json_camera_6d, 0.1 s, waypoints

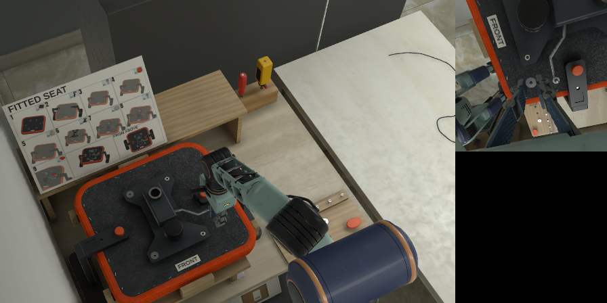R -28 180 1718, -2 54 84, -47 -75 46, 21. Base. Camera 1865, 3 -54 -84
{"arm": {"position": [-0.028, 0.180, 1.718], "rotation": [-0.882, 0.386, -0.269, -0.470, -0.751, 0.464], "gripper": 0.021}, "base": [0.000, 0.000, 0.000]}

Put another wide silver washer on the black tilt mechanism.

{"arm": {"position": [-0.062, 0.204, 1.733], "rotation": [-0.883, 0.380, -0.276, -0.469, -0.753, 0.461], "gripper": 0.012}, "base": [0.000, 0.000, 0.000]}
